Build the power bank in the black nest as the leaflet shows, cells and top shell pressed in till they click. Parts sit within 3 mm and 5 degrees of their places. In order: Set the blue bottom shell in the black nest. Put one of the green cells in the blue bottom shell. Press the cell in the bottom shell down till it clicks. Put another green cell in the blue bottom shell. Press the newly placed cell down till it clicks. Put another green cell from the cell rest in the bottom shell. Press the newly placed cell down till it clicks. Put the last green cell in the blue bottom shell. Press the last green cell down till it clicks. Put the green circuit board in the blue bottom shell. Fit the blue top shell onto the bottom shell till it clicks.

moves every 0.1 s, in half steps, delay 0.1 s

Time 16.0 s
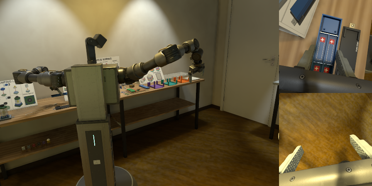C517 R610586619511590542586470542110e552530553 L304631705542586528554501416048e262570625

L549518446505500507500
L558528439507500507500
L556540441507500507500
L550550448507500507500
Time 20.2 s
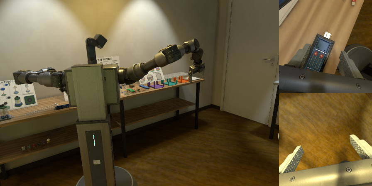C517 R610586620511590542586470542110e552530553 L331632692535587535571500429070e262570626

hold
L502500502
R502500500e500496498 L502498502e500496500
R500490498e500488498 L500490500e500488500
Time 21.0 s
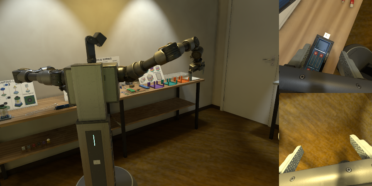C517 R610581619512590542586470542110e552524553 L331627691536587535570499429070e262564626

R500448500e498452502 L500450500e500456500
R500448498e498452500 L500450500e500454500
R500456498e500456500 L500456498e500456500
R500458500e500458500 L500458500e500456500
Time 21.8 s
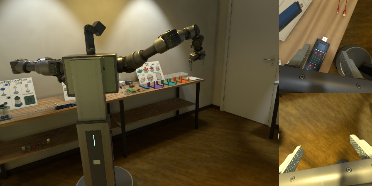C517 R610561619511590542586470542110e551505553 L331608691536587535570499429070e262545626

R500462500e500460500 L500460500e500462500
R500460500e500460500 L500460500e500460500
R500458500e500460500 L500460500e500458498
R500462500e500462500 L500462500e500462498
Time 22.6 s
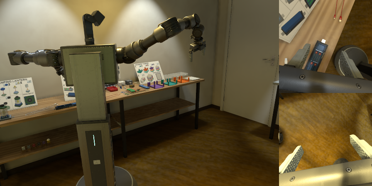C517 R610544619512590542586470542110e551488553 L331591691536587535570499429070e262529626

R500464500e500464498 L500464500e500462498
R500462500e500462498 L500462500e500462498
R500462500e502460498 L500460500e500462498
R500466500e504464497 L500466500e500460498
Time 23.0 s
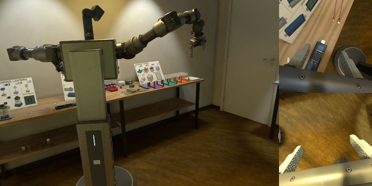C517 R610536619512590542586470542110e551480553 L331583691536587535570499429070e262521626

R500476500e503474495 L500478500e500468498
R500488500 L500488500
hold
hold
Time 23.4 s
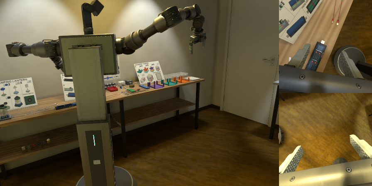C517 R610532619511590542586470542110e552477553 L331579691536587535570499429070e262516626

hold
hold
hold
B500500496
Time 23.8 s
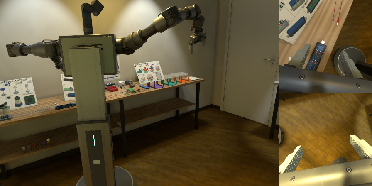C517 R610532619511590542586470542110e552477553 L331578691536587535570499429070e262516626

B500500488
L500500500 B500500477
R502500498 B500500465
R501500496 L502500502 B500500454
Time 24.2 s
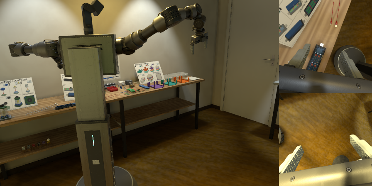C517 R612532607514590541588470536110e550477545 L338579697538587532566499425070e265516635

R501500496 B500500445
B500500437
R500500498 L502498500 B500500431
B500500425
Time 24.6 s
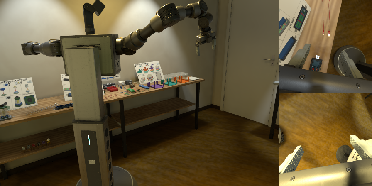C517 R614532571521590538593470520110e541477521 L361579709543587525551499414070e278517663

R500500498 B500500422
B500500422
R500498498 B500500421
B500500424
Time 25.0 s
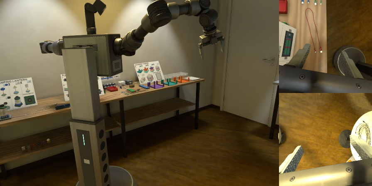C517 R606532525530590532595470497110e523477494 L393578719548587514529499404070e301516693

B500500427
B500500433
B500500439
R500500502 B500500448
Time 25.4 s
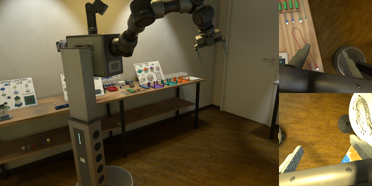C517 R591532487535590525593470478110e504476474 L422578721550587504509499400070e326516714

L498500500 B500500457
B500500468
R500500502 B500500479
R501500504
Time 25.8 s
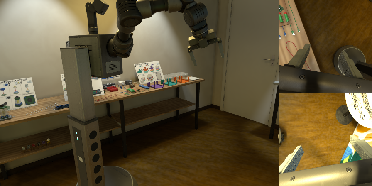C517 R580532470538590522590470469110e492477465 L436578719550587499499500400070e341516723

L496500503 B503500499
R501498504 B510500501
B519500500
B527500500
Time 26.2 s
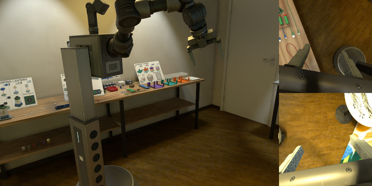C517 R582532473538590522590469468110e495477468 L438578722550587499499500400070e343516726

L507504505500500500500 B534500500
B541500500
B547500500
B554500499
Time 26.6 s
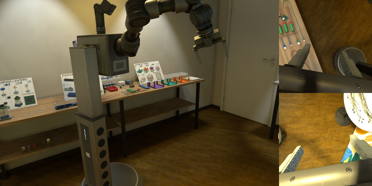C517 R594532486538590521590470468110e506477481 L450578735550587499499500400070e355517739

B559500499
B564500499
B567500499
L503502504 B568500499
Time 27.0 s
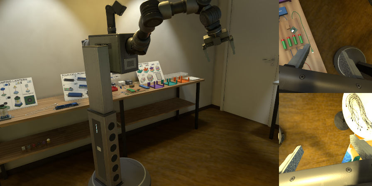C517 R612532506538590521590470468110e524477501 L469578755550587499499500400070e373517759

B571500499
B573500499
B571500499
B571500500
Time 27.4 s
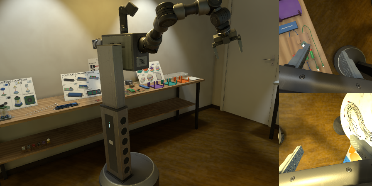C517 R632532528538590521590470468110e544477523 L489578778550587499498500400070e394517782

B570500500
B565500499
B562500499
B558500499
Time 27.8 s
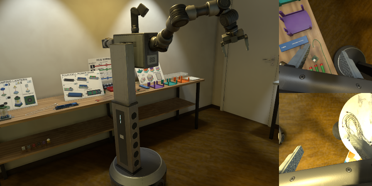C517 R652532549538590521590470468110e563477545 L509579799550587499498500400070e413517803

B552500499
B546500500
B539500500
B532500500
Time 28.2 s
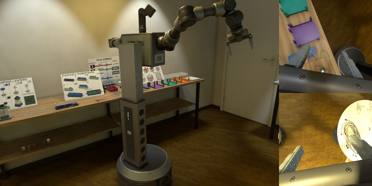C517 R666532564538590521590470468110e577477559 L523579815550587499498500400070e427517818

B525500499
B516500500
B508500500
B502500503
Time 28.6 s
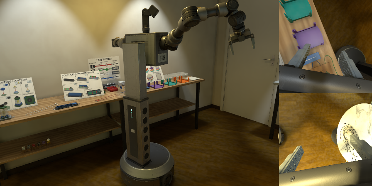C517 R671532570538590521590470468110e582477565 L529579820550587499498500400070e433517824

B500500509
B499500519
B500500529
R503500506 B500500538
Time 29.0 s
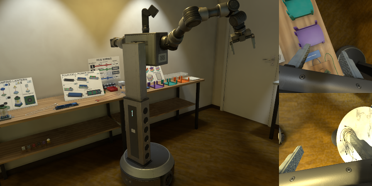C517 R675532577537590523591470472110e588477569 L521578820550587501503500400070e426517820

L499502504 B500500546
R501500504 B500500553
B500500561
R500498500 L498498498 B500500567
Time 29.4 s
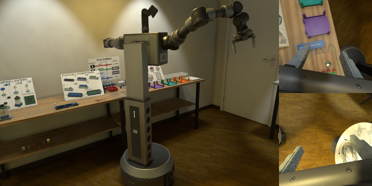C517 R690532605533590528594470486110e604477583 L499578821549587509518500402070e405517805

L498500498500498500500 B500500572
B500500575
R500500502 B500500579
B500500580
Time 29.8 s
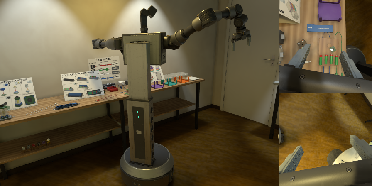C517 R702532648526590535595470508110e624476607 L468579815546587520541500409070e379517779

B500500583
B500500583
B500500581
B500500578
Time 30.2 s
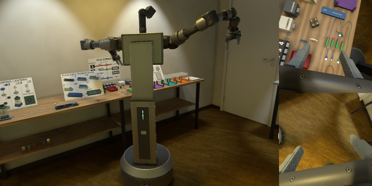C517 R704532696517590540590470531110e639476637 L436579801539587531562500421070e359517745

B500500575
B500500571
B500500566
R500500498 B500500559
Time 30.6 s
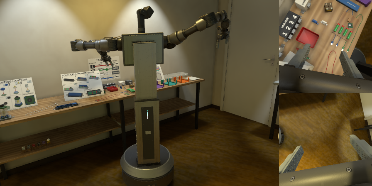C517 R697532738508590543582470549110e645476666 L412579783532587538577500436070e349517711

B500500552
B500500544
R502500498 L502500502 B500500536
B500500526
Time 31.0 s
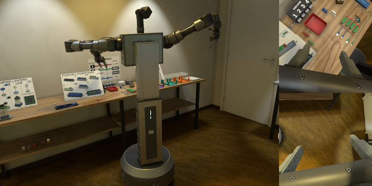C517 R687532763502590543574470560110e646476685 L399579769526587542585500447070e346517690

R502500498 B500500517
R501500496 L500498502500502500500 B500500508
hold
hold
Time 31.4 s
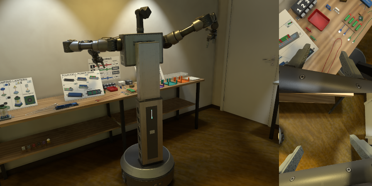C517 R684532768500590543572470562110e645476689 L396578766526587543586500449070e346517685

hold
hold
L522518510500492500510
L546538520500482500500
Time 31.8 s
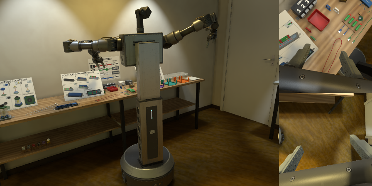C517 R684532768500590544572470562110e645477689 L398579767525586544587500451073e346517687

L570556530498474500500
L580562536498470500500
L585564542500470500500
L581562546500470502500
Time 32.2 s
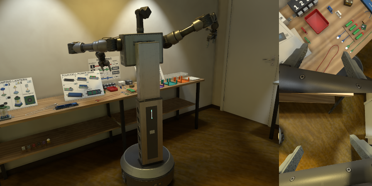C517 R685532768500590543572470562110e645476689 L413592774516587547595499469080e352524709

L581562553500468502500e573532645
L577558557500468500500
L578556559500468500500
R500500502 L578556559498468500500e609516621
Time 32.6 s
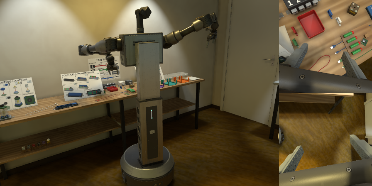C517 R684532768500590543572470562110e645477689 L430605786504587549600500492080e369531737

R500500500 L583556552498468500500e622506614
L587558543500468500500e637494607
L587560523500468502500e647494595
L591560508500468502500e659500581
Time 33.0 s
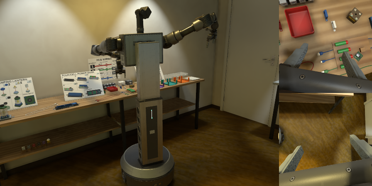C517 R684532768501590543572470562110e645477689 L448617795493588548599500515080e397531760

L594558489500468500500e664502564
L591558473498468500500e665508546
L587556464498468500500e659518526
L582552461500470500500e638530510
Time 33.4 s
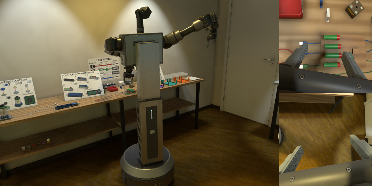C517 R685532768500590543572470562110e645476689 L467630791482588544593500537080e430534770

L569542467500476500500
L552532474500482500500
L526518485500490500500
L507506495
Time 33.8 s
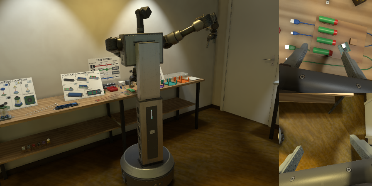C517 R685532768500590543572470562110e645477689 L478637786476588542587500550080e447541769

hold
hold
hold
hold
hold
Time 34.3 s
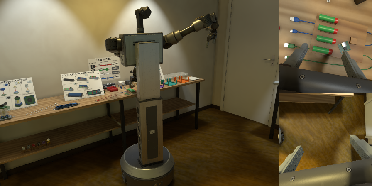C517 R685532768500590543572470562110e645477689 L478637786476588542587500550080e447541769

L498500498
hold
hold
L500500500
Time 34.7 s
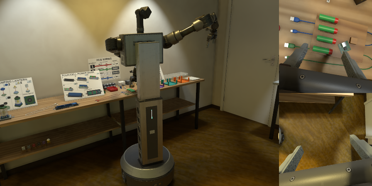C517 R685532768500590543572470562110e645477689 L478637786476588542587500550080e447541769

hold
L498510502
L495530505
L493544505
L495548505
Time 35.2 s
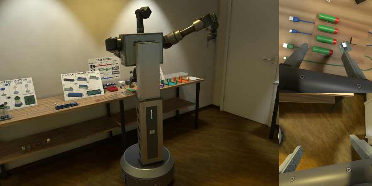C517 R685532768500590544572470562110e645477689 L478641787476588542587500550080e447544768

L496544503500502498500e486538488
L498536500e483540487
L498526500e486534488
L500520500500500500500e492526489
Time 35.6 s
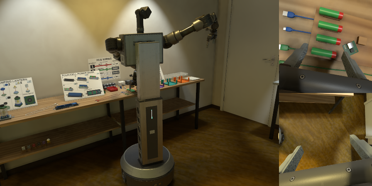C517 R685532768500590543572470562110e645477689 L477649787477588541587500549080e444552765

L500514498e495518493
Le495508497
hold
hold
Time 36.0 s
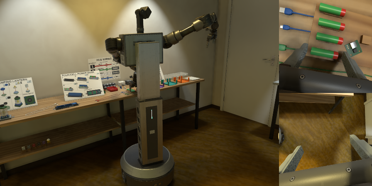C517 R685532768500590544572470562110e645477689 L477652787477588541587500549080e444554764

L500500500500500500460
L500500500500500500460
L500500500500500500460
hold
L500500500500500500460
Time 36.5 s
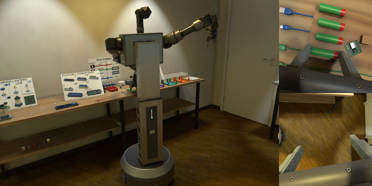C517 R685532768500590543572470562110e645477689 L477652787477588541587500549064e444554764

L498500500500500500490
L498488500500500500490
L498468500500500500490
L487446498
L466430494e473442521
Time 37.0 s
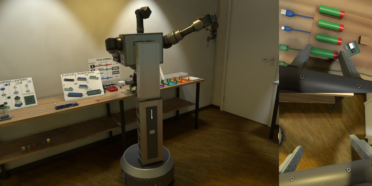C517 R685532768500590543572470562110e645477689 L477647787477588541587500549064e442551766

L439428491e466414526
L412442487498498502500e449410523
L394460485e424434510
L385476482e404460495
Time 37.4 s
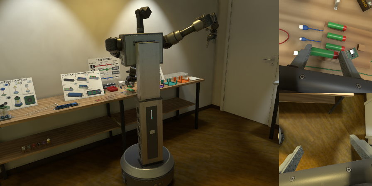C517 R685532768500590544572470562110e645477689 L463634785476588541587500549064e431535770

L383486482498498502500
L383494480
L385498480e377496461
L384498478
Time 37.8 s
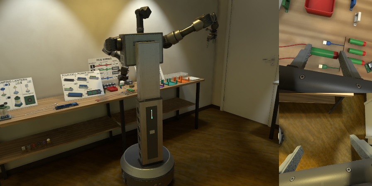C517 R684532768500590543572470562110e645477689 L439632781475588540587502550064e407531765

L388500474498500500500e368502434
L389500471e367508416
L386500468500498502500e361522395
L388500463500498502500e371522379
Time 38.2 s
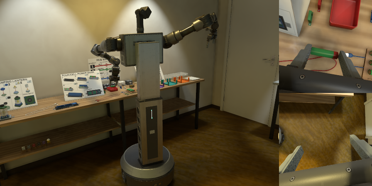C517 R685532768500590544572470562110e645477689 L415631775474588539586503550064e379533748

L389500457e384506373
L393498456e404488373
L396498454e415484369
L397500449500500500500e425496353
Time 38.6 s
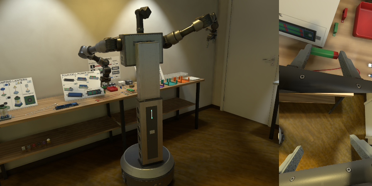C517 R684532768500590544572470562110e645477689 L392631767473588539586504551064e358532721

L399500445500500502500e441500352
L398498441500500502500e454490358
R500500498 L401500437e468482370
L407500433500500500500
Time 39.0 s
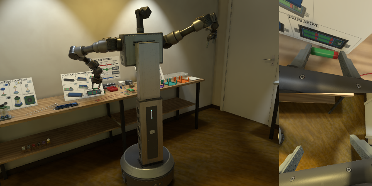C517 R684532768500590544572470562110e645477689 L371632755472588538586505551064e348530692

L408498431
L410500427498500502500
L413500422
L414500420500498502500
